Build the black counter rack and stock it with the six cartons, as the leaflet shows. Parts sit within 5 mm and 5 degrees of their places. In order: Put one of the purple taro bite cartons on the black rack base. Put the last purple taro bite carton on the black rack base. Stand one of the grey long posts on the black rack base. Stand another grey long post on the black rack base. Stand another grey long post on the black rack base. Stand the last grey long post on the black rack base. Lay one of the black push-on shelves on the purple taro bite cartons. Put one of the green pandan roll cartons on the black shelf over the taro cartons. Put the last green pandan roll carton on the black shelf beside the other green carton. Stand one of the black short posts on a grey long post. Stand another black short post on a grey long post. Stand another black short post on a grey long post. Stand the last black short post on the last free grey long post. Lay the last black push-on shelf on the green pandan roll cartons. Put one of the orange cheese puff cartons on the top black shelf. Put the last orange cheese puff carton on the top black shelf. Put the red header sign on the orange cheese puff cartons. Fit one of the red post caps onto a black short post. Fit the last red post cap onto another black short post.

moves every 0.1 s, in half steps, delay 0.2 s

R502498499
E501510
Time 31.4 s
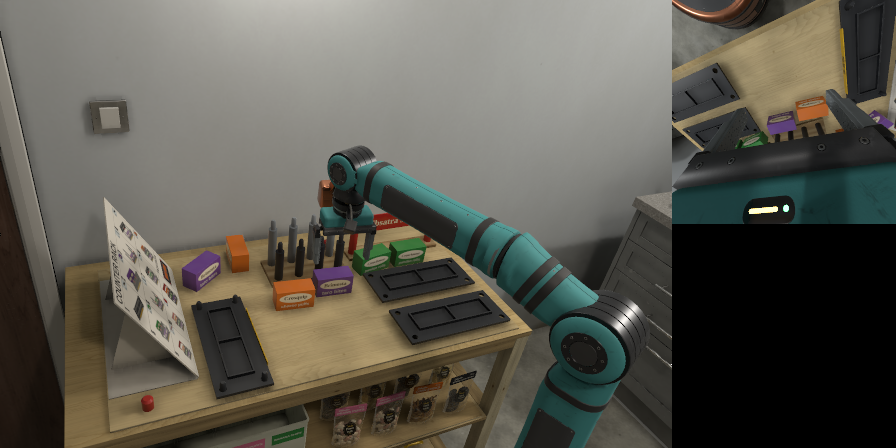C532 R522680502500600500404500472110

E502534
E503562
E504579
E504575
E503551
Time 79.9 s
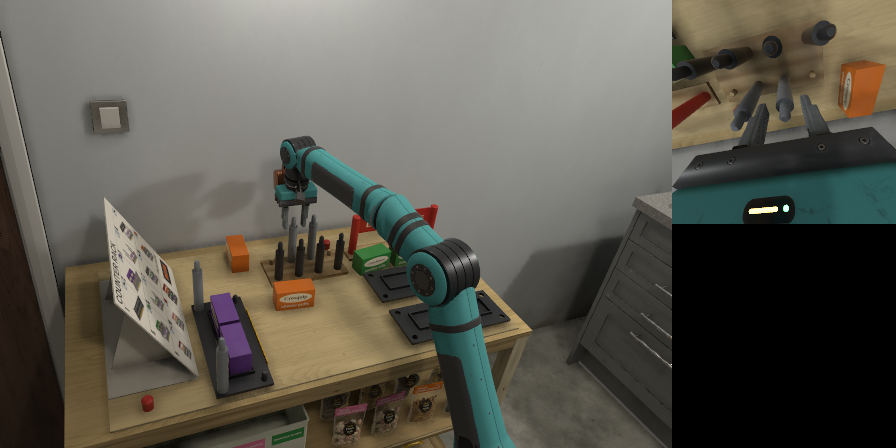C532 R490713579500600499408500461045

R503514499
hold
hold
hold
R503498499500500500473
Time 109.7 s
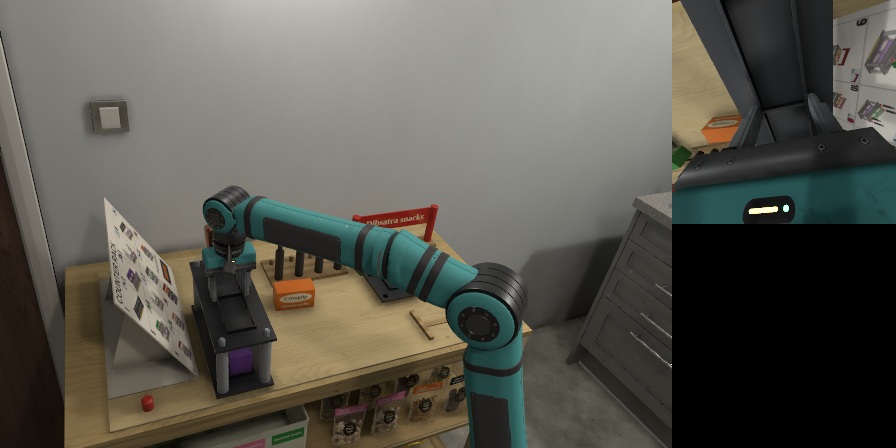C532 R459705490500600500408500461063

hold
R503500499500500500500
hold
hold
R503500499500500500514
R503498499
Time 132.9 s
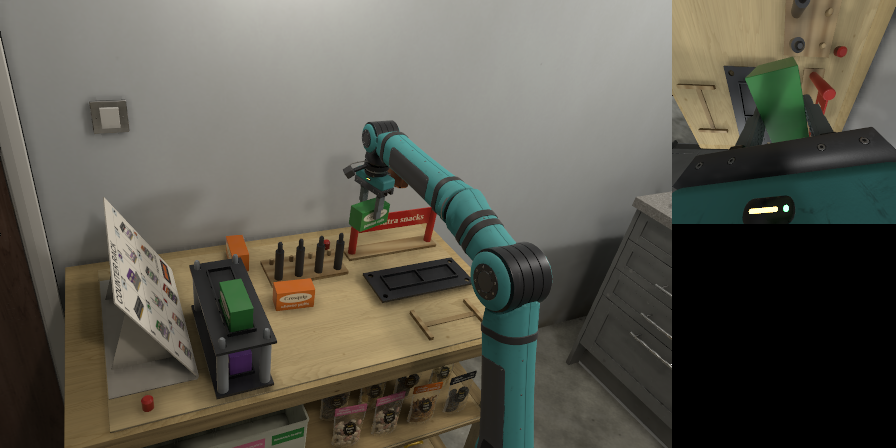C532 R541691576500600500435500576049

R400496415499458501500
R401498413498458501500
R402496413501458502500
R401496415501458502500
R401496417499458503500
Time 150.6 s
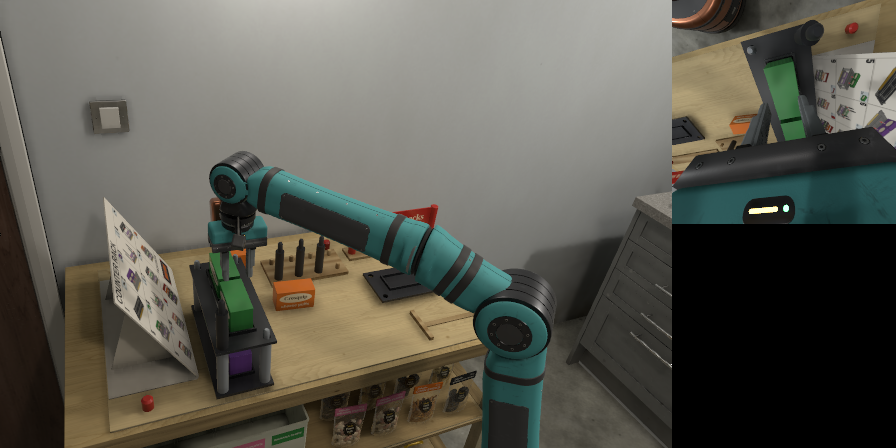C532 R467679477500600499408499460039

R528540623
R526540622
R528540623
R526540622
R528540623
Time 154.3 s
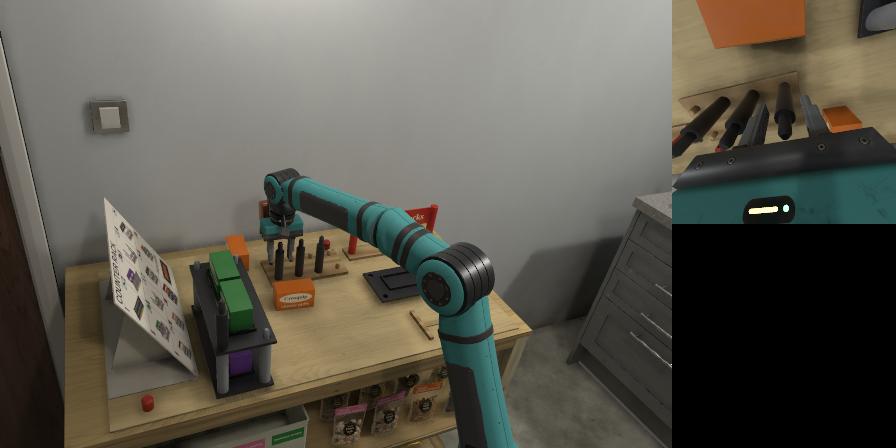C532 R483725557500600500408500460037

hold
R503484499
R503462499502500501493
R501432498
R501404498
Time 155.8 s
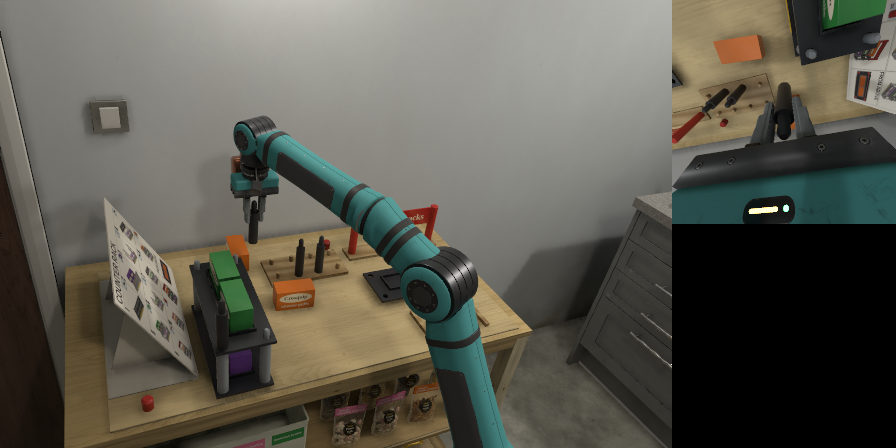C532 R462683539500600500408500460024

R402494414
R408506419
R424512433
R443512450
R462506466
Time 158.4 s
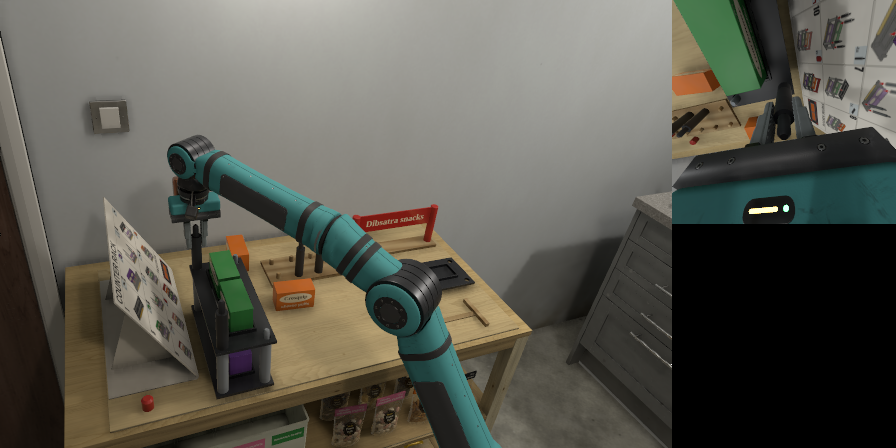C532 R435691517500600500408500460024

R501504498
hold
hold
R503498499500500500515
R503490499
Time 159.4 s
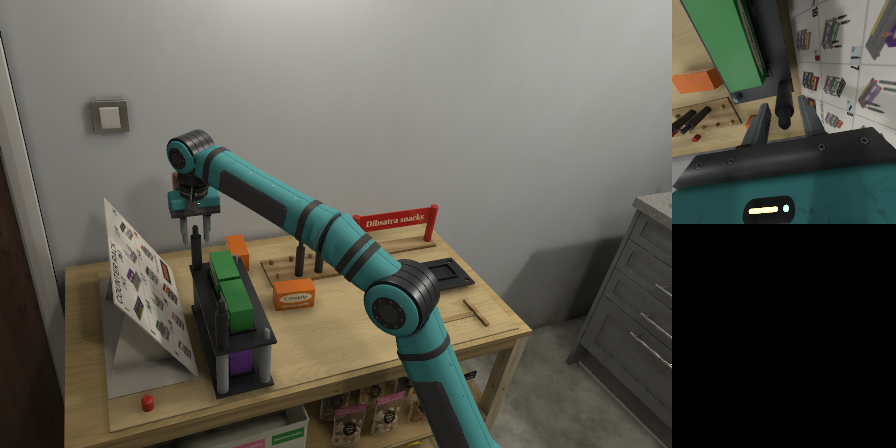C532 R435684517500600501408500460039

R523404512
R549446532
R576498552
R594538564
R602554568500500500503
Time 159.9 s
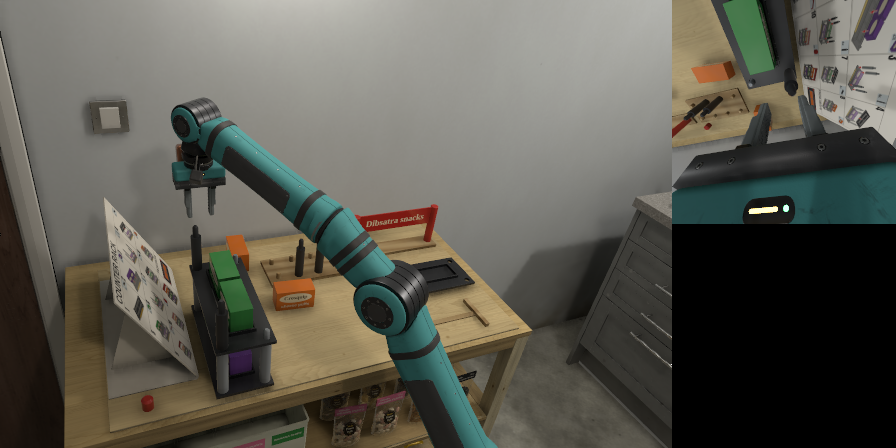C532 R441670522500600501408500460039

R599560569500500500500
R599560569
R599560569
R599558569
R599558569
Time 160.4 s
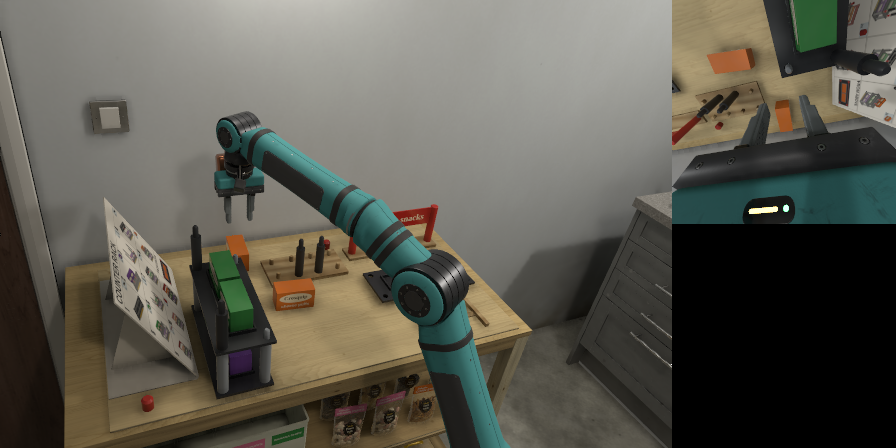C532 R462683537500600500408500460042

R599560569500500500500
R599560569
R599558569
R592554564
R582548557
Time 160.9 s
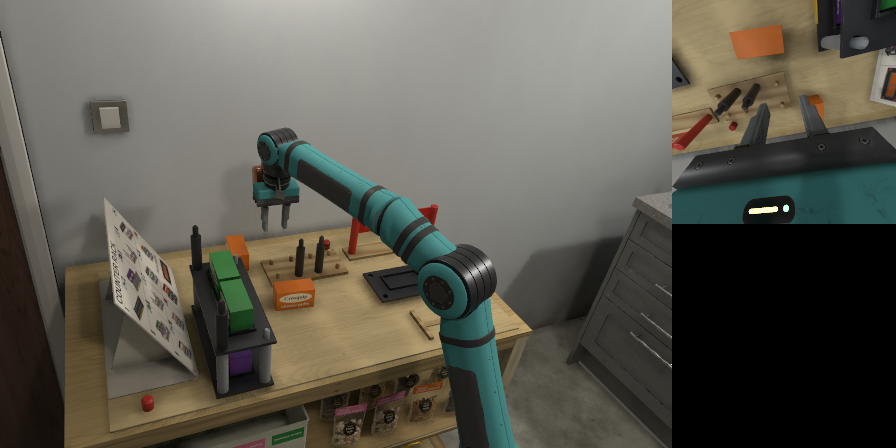C532 R481695551500600500408499460042

R566536544
R548526531
R531516520
R519508511
R513504506
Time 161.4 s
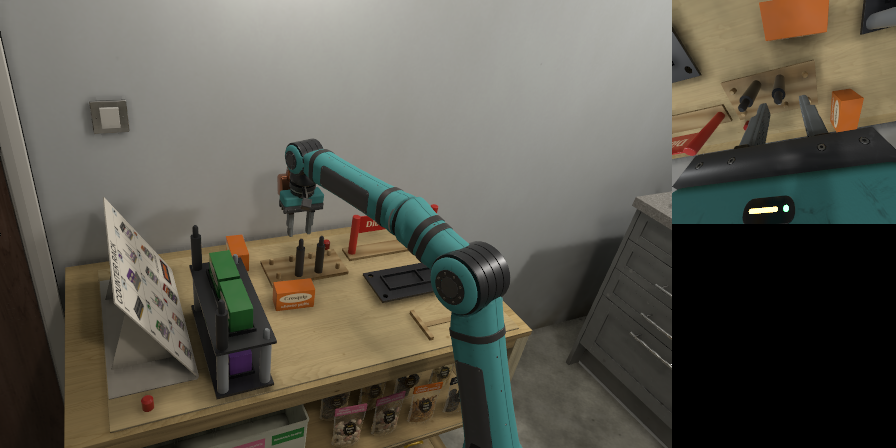C532 R496705562500600500408500460042

hold
hold
hold
R500514500
R502534501
R502552501
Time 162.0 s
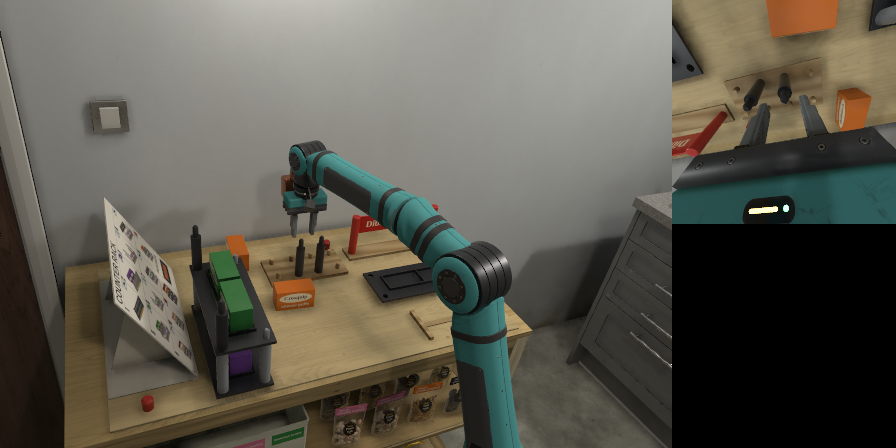C532 R497706563500600500408500461042

R503558499
R503558499
R503556499
R503546499
R503534499
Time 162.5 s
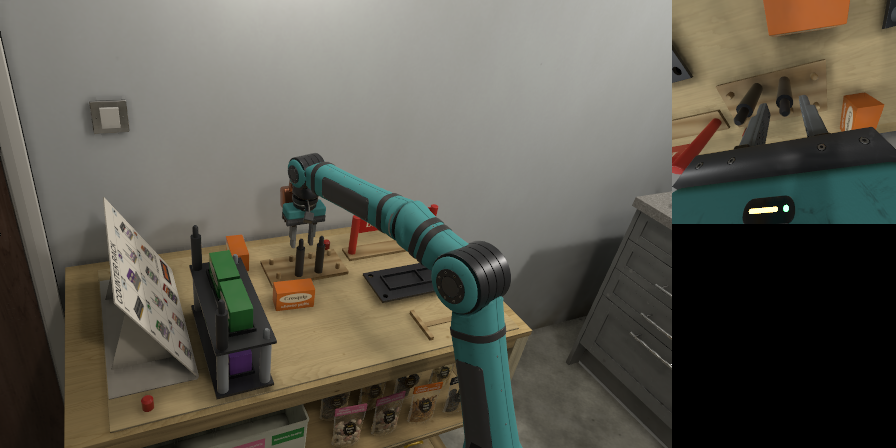C532 R497718563500600500408500460042

R501520498
R501512498
hold
hold
R503498499
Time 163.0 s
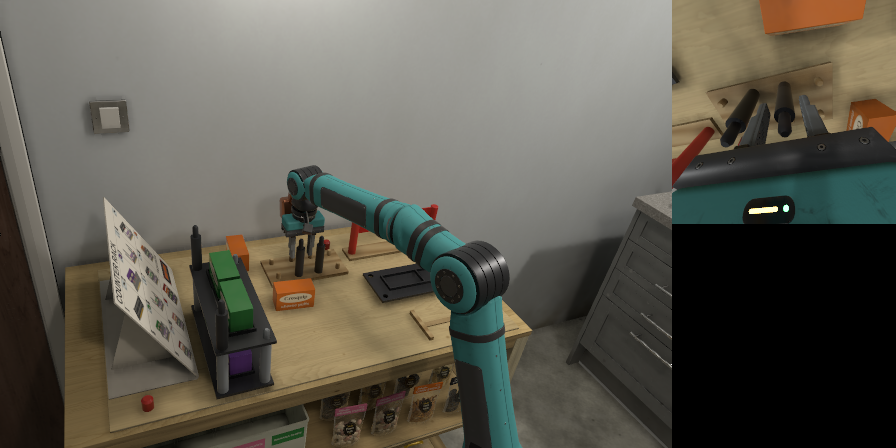C532 R497724563500600500408500460042

hold
hold
R503496499500500500476
hold
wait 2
R503486499
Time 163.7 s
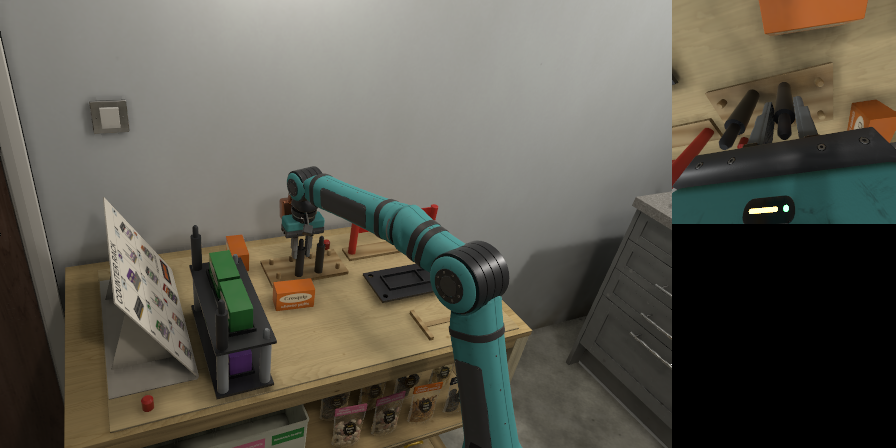C532 R497725563500600500408500460024

R503464499500500500493
R501442487
R498426469
R495426441
R492436412
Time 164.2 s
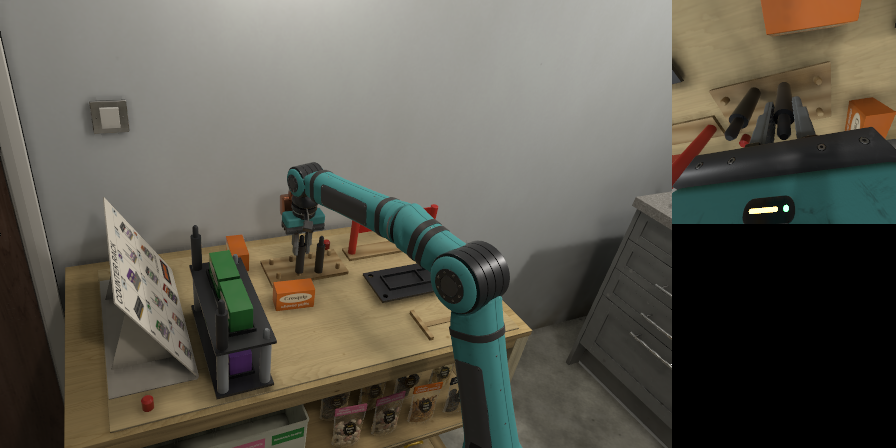C532 R497719562500600500408500461024

R489446389
R487450379
R486452376
R487454377
R488454375
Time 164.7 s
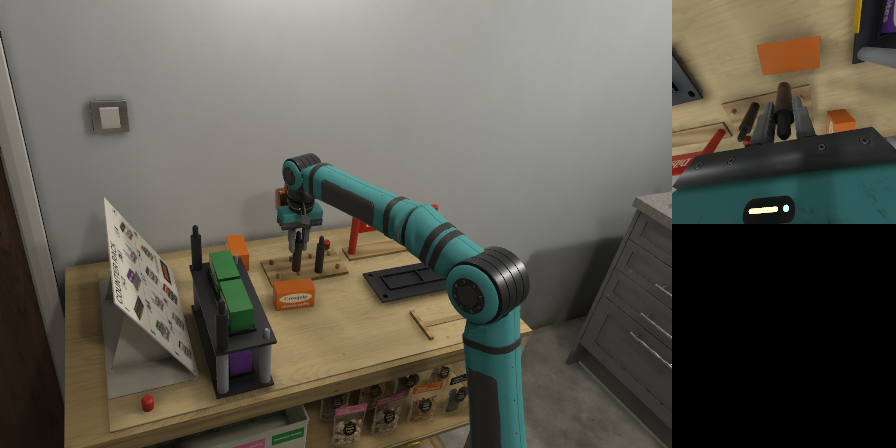C532 R494706542500600500408500460024

R488454375
R488454375
R486452376
R486454376
R486452374
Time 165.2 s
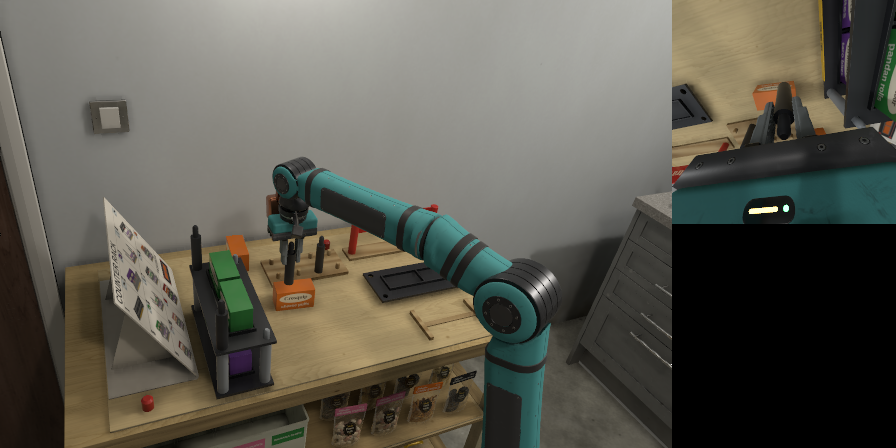C532 R491698518500600500408500461024

R488452375
R488454375
R488454375
R488454377
R488456382
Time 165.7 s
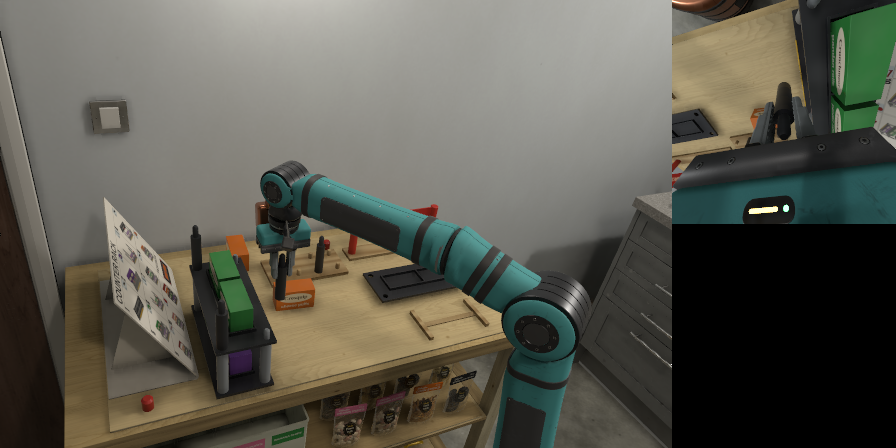C532 R488687489500600500408500461024

R488462390
R490476411
R495496437
R498512464
R501516483
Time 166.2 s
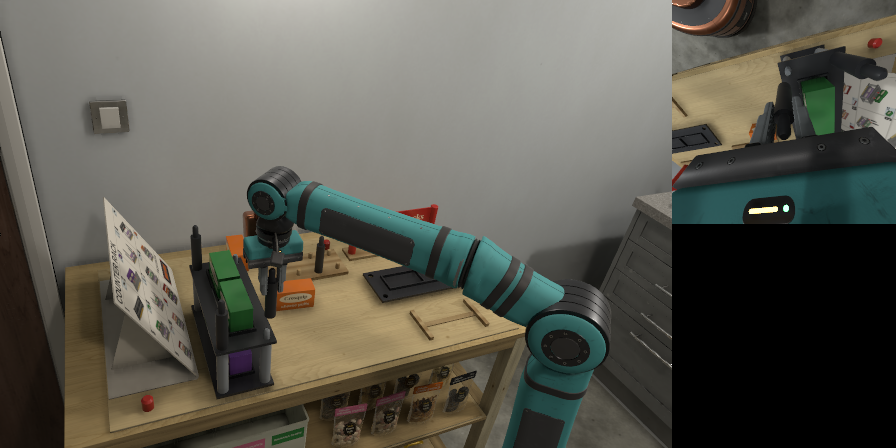C532 R485680465500600500408500460024

R503512493
hold
hold
hold
hold
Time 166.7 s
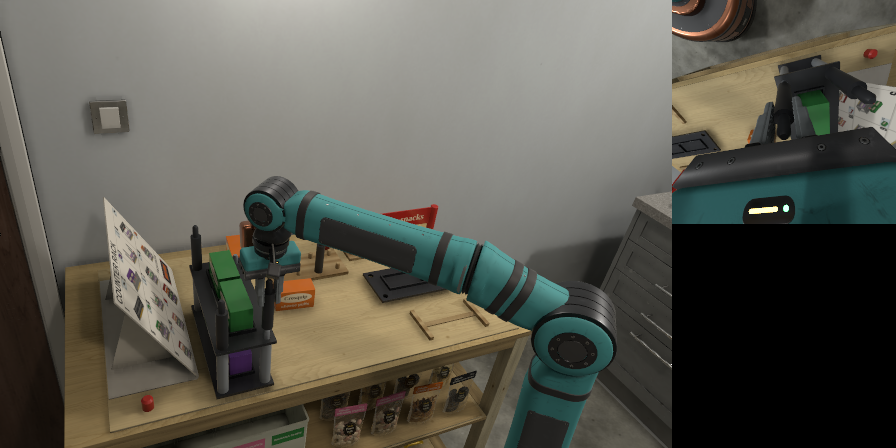C532 R485683462500600500408500460024

R503500499
R503504499
R503508499502500501500
R503510499
R503512499
R503512499
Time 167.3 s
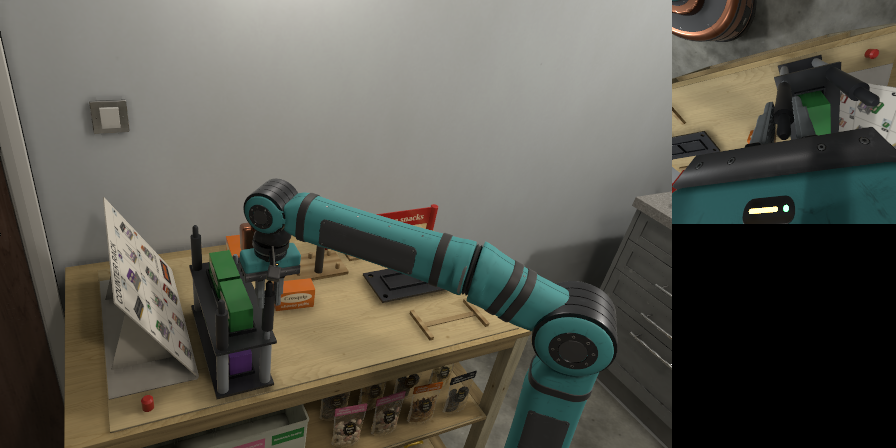C532 R485684462500600500408500460024

R503512499
R503510499
R503510499
R503512499
R503512499
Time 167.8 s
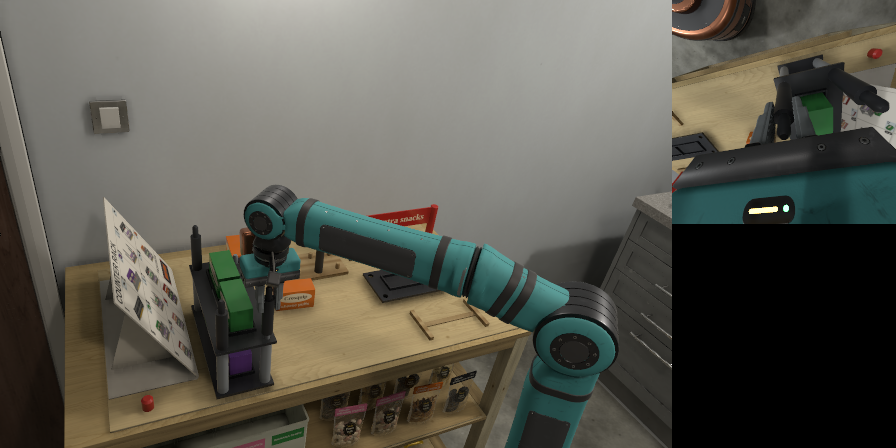C532 R485688462500600500408500460024

R503512499
R503510499
R503510497
R503508497
hold
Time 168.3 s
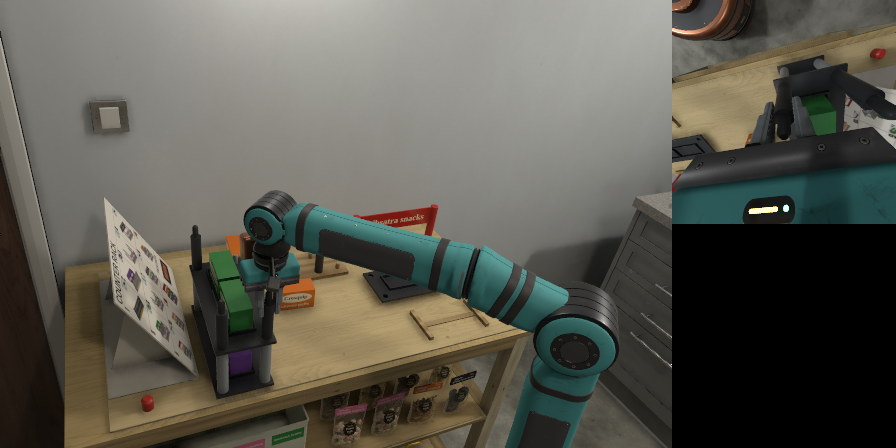C532 R485691463500600500408500460024

hold
R501498498500500500515
R501490498
R503468499
R503442499
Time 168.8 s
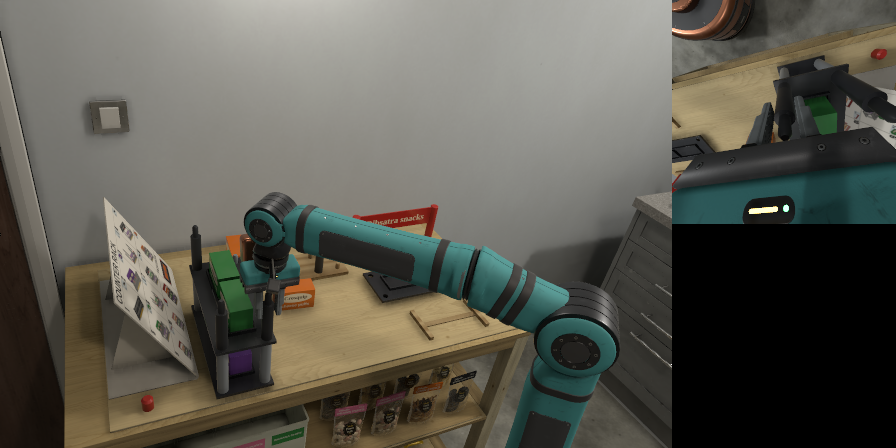C532 R484691462500600501408500461038

R503422499
R503414503
R509422524
R515440550
R523476584
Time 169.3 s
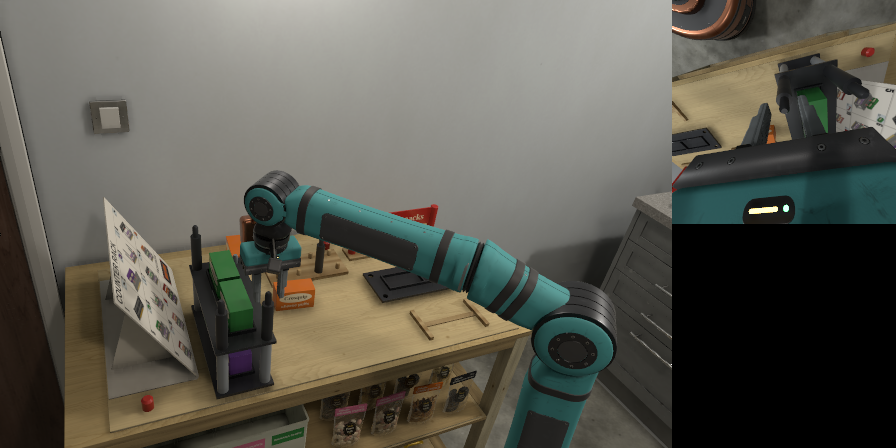C532 R485676463500600501408500460039

R528506608
R535526622
R537532627500500500500
R537534627
R535536626500500500503
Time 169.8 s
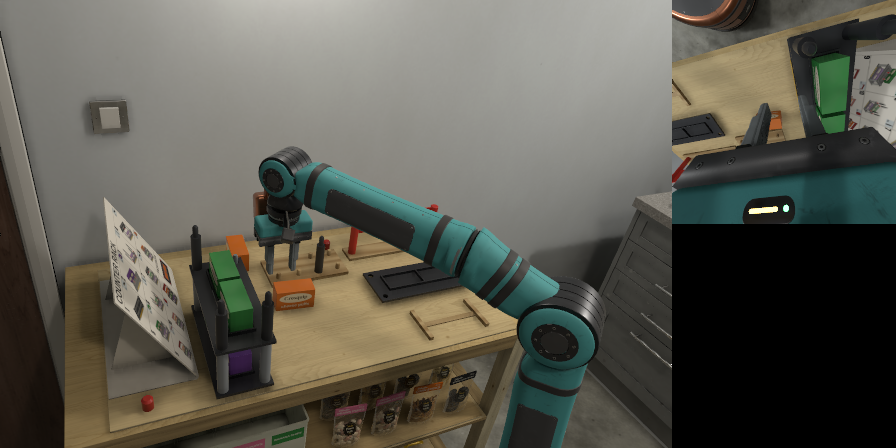C532 R490677486500600500408500460039

R534536628
R534536628
R536536629
R537534627
R537534627
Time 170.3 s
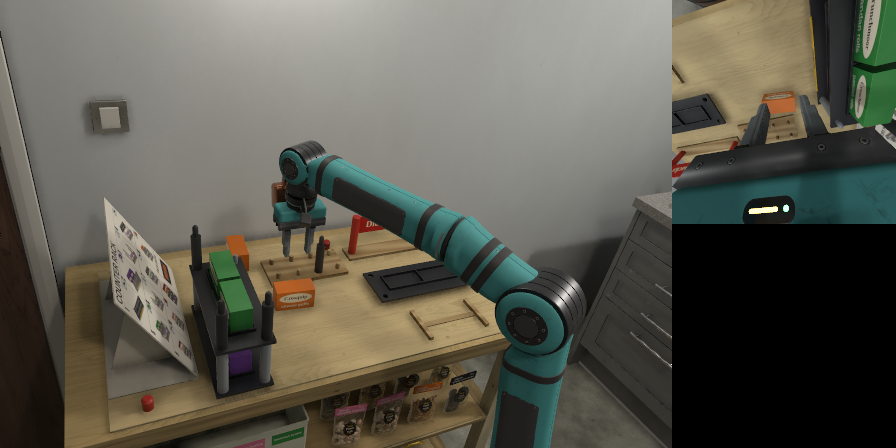C532 R497685514500600499408499461042

R534534628
R534536628
R534534628
R535534626
R535534626
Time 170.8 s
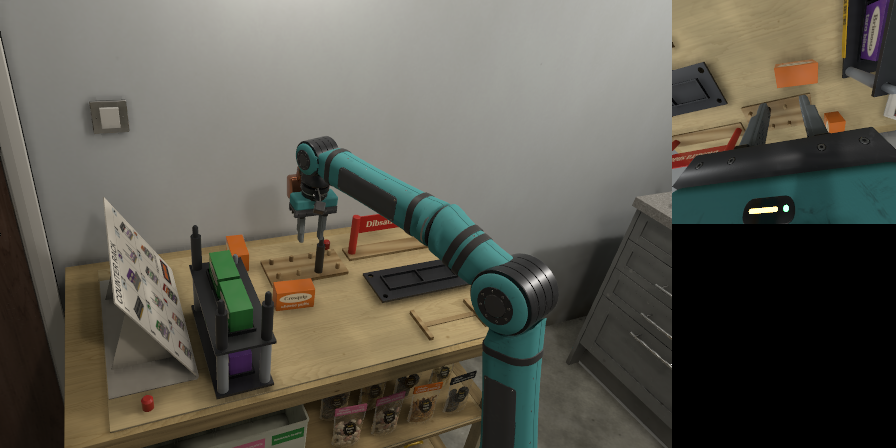C532 R504693542500600499408499460042

R532534618
R529534606502500501503
R522536575
R515536546
R510528522
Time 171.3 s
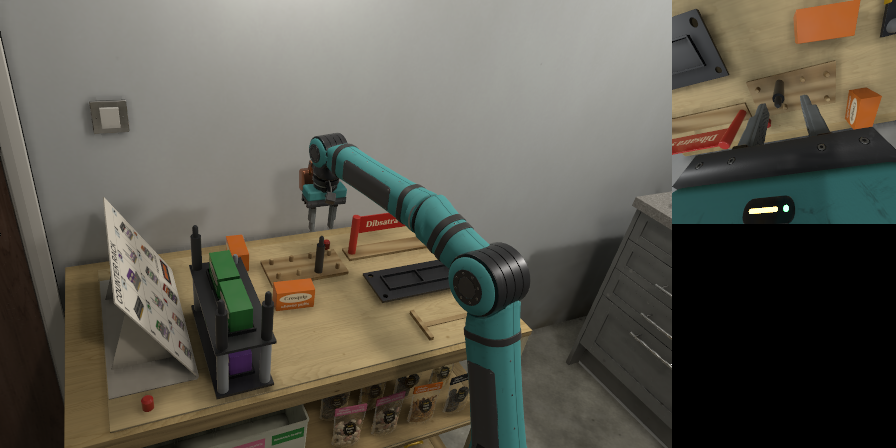C532 R510700565499600500408499461045

R505520509501500498500
R504510502
hold
hold
hold
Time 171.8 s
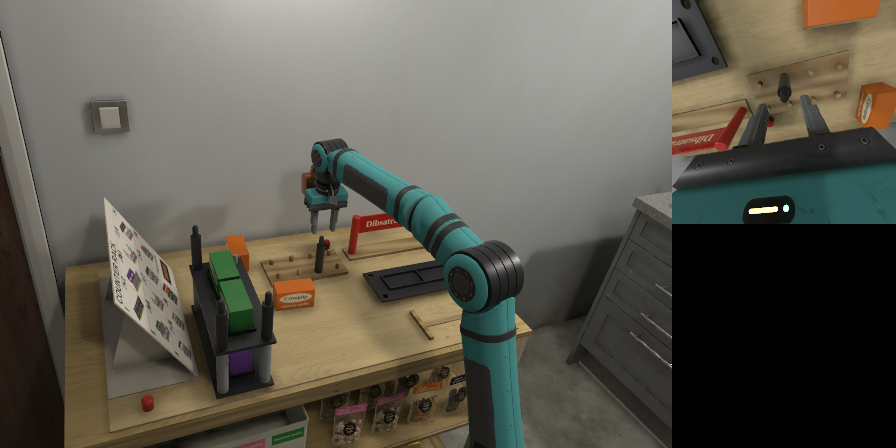C532 R511706569500600500408500460045

R503516499
R503536499
R502554501
R502558501
R503558499
R503554499
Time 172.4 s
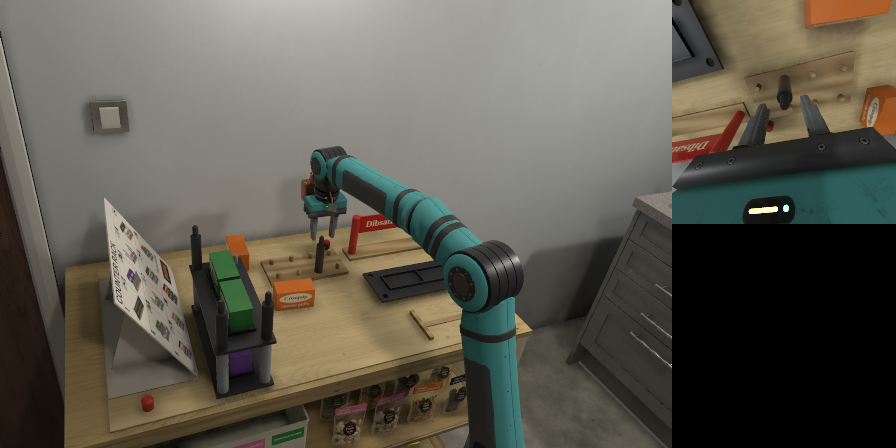C532 R511714569500600500408500460045

R501544498
R501534498
R501522498
R503514497
hold
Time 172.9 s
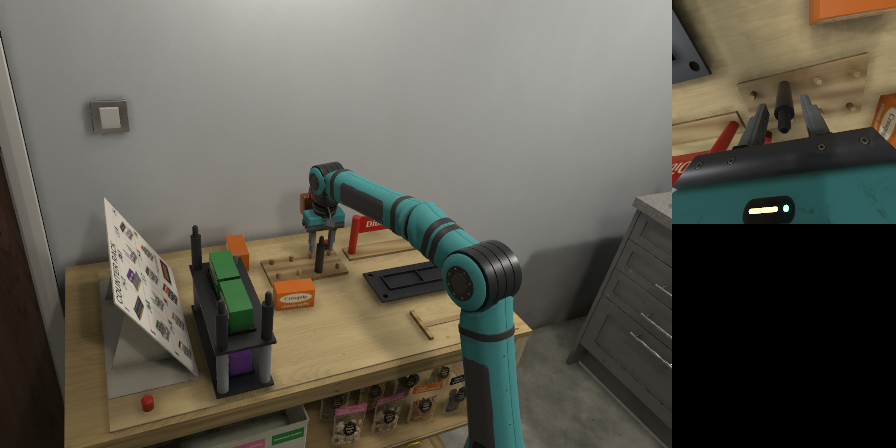C532 R511724569500600500408500460045

R503502499
hold
hold
hold
R503496499500500500473
hold
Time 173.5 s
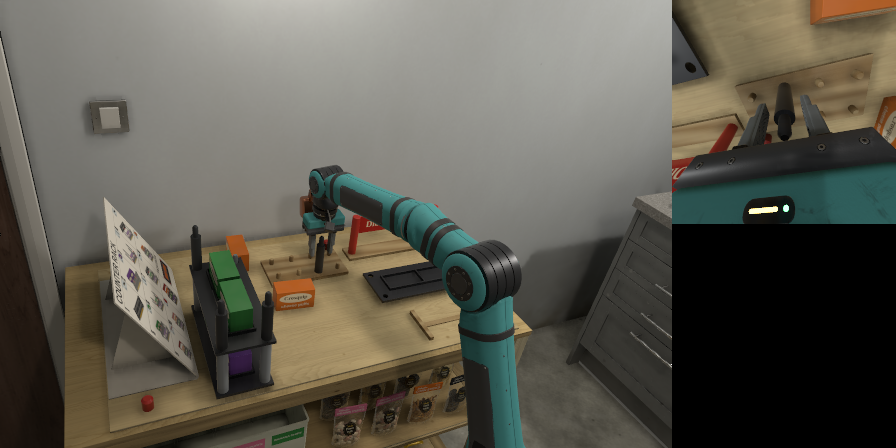C532 R511725569500600500408500460045

hold
hold
R503492499
R503474499499500502493
R500450496
R487428486
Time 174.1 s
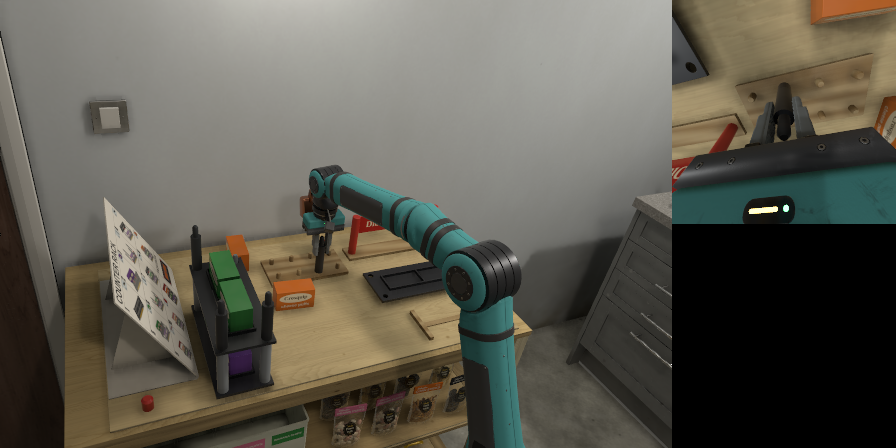C532 R511724569500600500408500460024

R469416471
R443418451
R423426436
R411434429
R408436426500500500500
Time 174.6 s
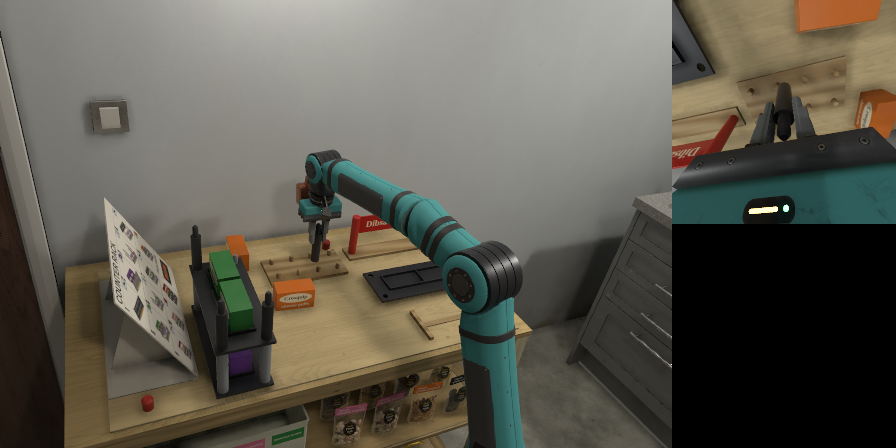C532 R505710564500600500408500460024

R409436424
R407434423
R407434423
R407434423
R409436424
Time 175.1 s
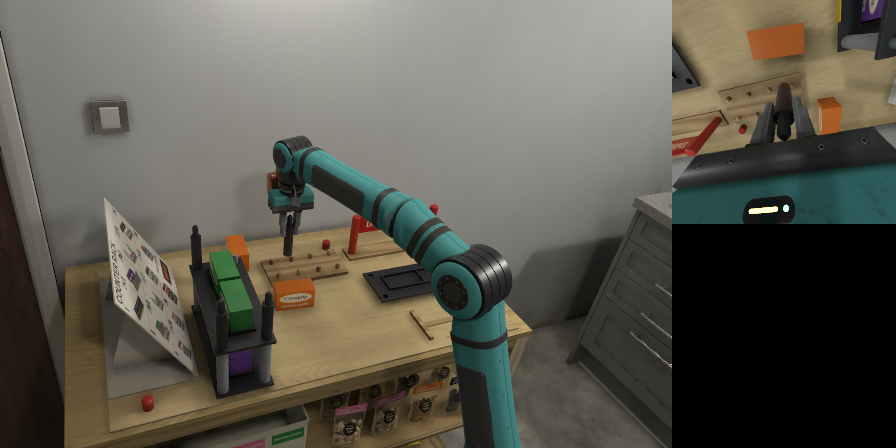C532 R484696548500600500408500461024

R410436425
R414440431
R423448436
R441472451
R460496466
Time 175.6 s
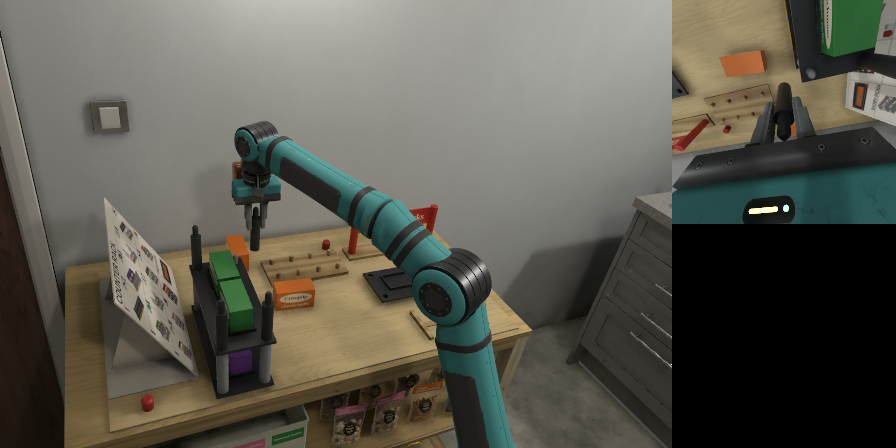C532 R466684534500600500408500461024

R480510481
R493512491
R500508496
hold
hold
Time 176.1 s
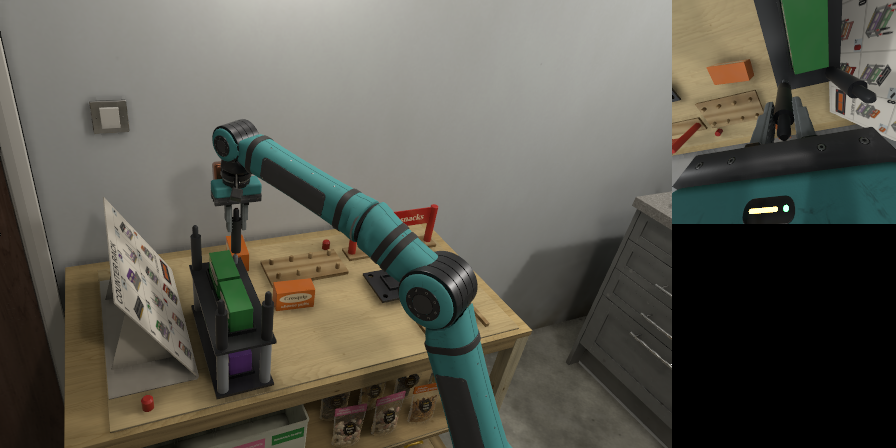C532 R457683527500600500408500461024

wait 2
R503502499
R503506499
R502510501
R503510499
R503512499
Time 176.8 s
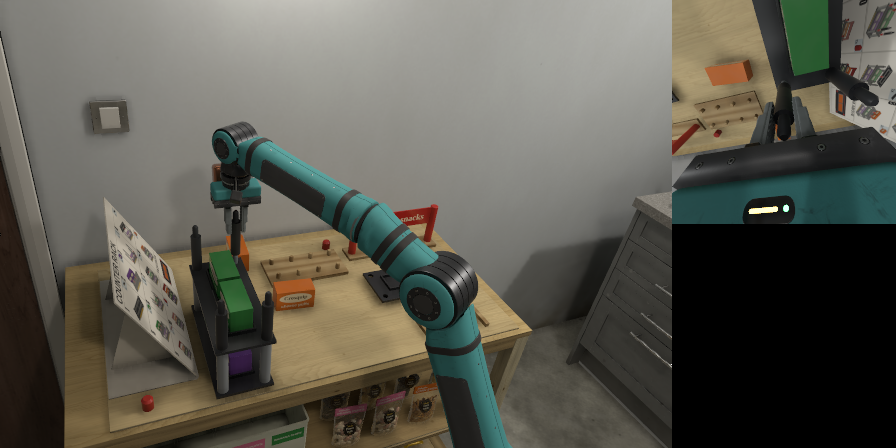C532 R457684527500600500408500461024

R503510499502500501500
R503510499
R503510499
R503512499
R503512499
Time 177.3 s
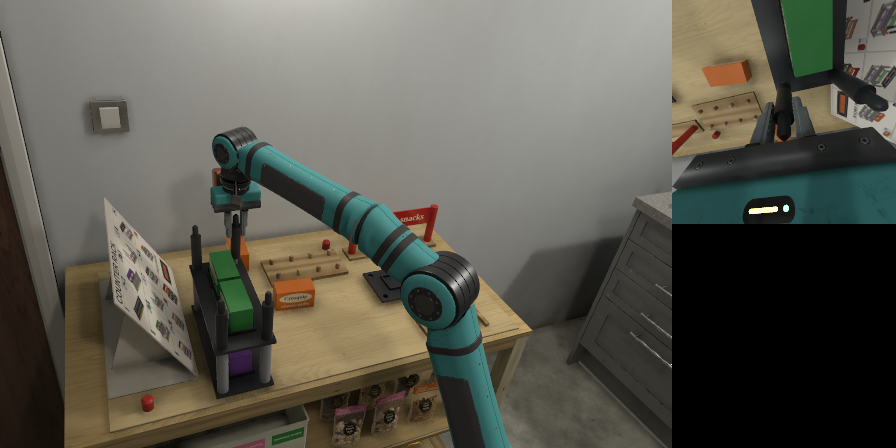C532 R457687527500600500408500461024

R503510499
R503510499
R501510498
R502510496
hold
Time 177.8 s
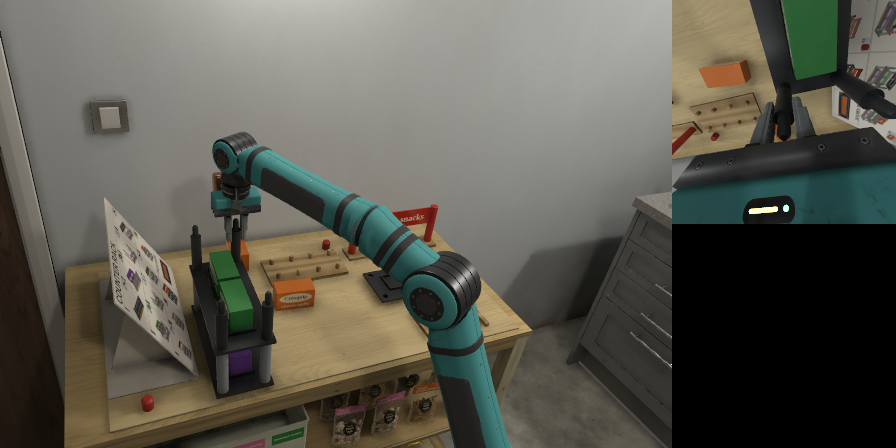C532 R457690527500600500408500461024

hold
R503502499
hold
hold
R503498499498500499515
R503490499
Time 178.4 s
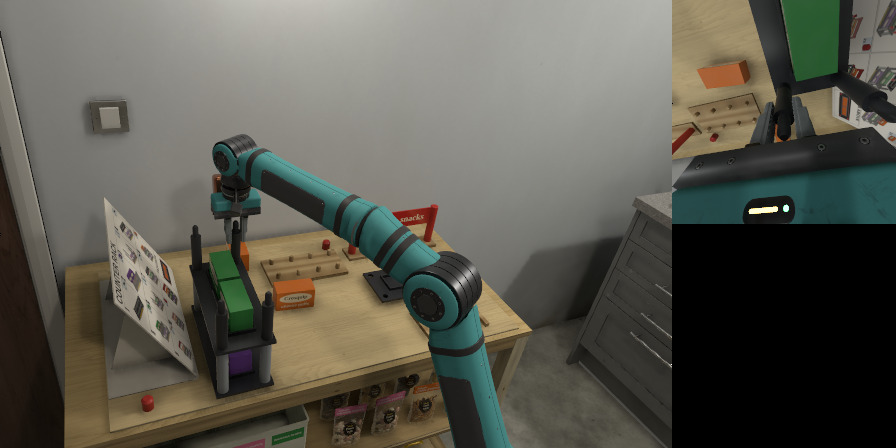C532 R457691527500600501408500461024

R503468499
R503442497
R503424497
R503412497
R508400501500498500500
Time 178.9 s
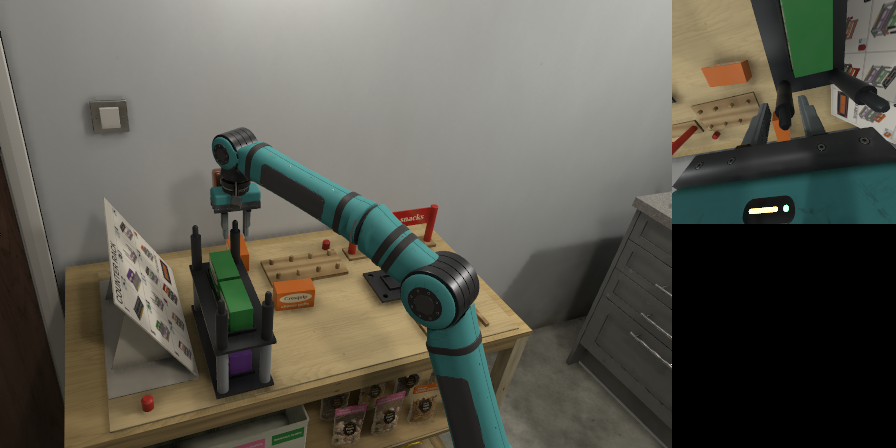C532 R457684527500600500408500461039

R522398505500494500504
R556432518500482500500
R591476527500470500504
R616510535500462500500
R623526537500458500503
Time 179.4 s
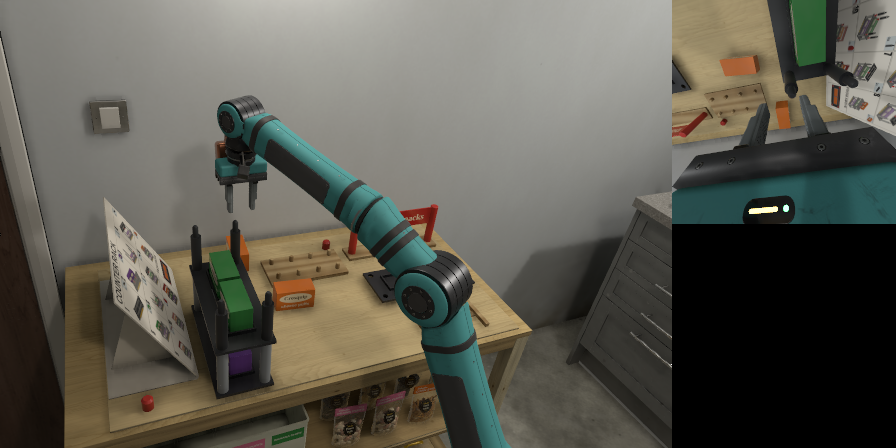C532 R464668529500600500412500452047

R625532537500458500500
R625534538500458500504
R625532537502458501500
R625532536503458500504
R624532537501458499500
